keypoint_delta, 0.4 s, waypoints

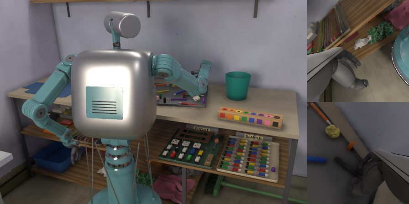R 280 688 1898, -7 100 0, -9 0 100, 20, tips 17 23 107, 17 72 108, 6 44 74. L -513 978 1488, -5 97 -25, -19 -26 -95, 46, tips 15 -16 124, 21 -77 125, 4 -77 125. Base. Camera 1456, -1 38 93, 100 4 0

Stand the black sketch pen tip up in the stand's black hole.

R500513500499500504500500495t500500500i500500500m500500500 L500500500499498495500501504t500500500i500500500m500500500 B500500500
